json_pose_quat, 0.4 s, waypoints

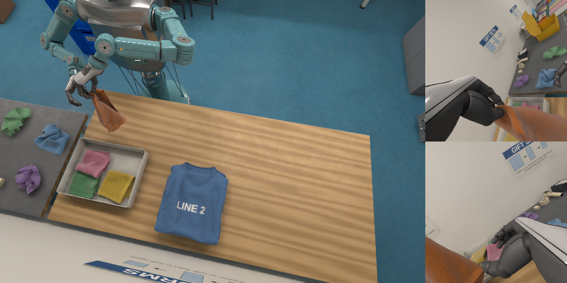R 481 -112 995, 52 82 -24, 84 -54 0, 40, tips 15 20 124, 21 74 125, 4 75 125. L 540 60 1189, 25 -8 -96, -72 65 -25, 0, tips 15 -42 123, 23 -56 126, 3 -55 125. Base. Camera 956 658 1982, -36 -8 -93, -20 98 -1
{"right": {"position": [0.481, -0.112, 0.995], "rotation": [0.296, -0.690, -0.380, -0.540], "gripper": 0.040, "thumb": [0.015, 0.020, 0.124], "index": [0.021, 0.074, 0.125], "middle": [0.004, 0.075, 0.125]}, "left": {"position": [0.540, 0.060, 1.189], "rotation": [0.100, -0.411, 0.901, -0.090], "gripper": 0.000, "thumb": [0.015, -0.042, 0.123], "index": [0.023, -0.056, 0.126], "middle": [0.003, -0.055, 0.125]}, "base": [0.000, 0.000, 0.000]}

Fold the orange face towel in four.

{"right": {"index": [0.021, 0.075, 0.125]}, "left": {"thumb": [0.019, -0.070, 0.109], "index": [0.019, -0.035, 0.116], "middle": [0.005, -0.046, 0.119]}}
